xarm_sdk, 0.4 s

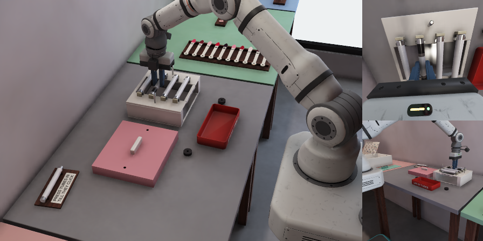R 656 -299 91, -1 0 -100, -100 -1 1, 14. Base. Camera 119 924 992, 27 -73 -63, -94 -33 -2
arm.set_servo_cartesian([655.5, -298.8, 90.9, 179.6, 0.0, -89.3])
arm.set_gripper_position(111)
base.move(0.0, 0.0, 0.0)

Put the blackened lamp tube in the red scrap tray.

arm.set_servo_cartesian([656.0, -298.9, 99.4, 179.7, 0.0, -89.4])
arm.set_gripper_position(3)
base.move(0.1, 0.0, 0.0)
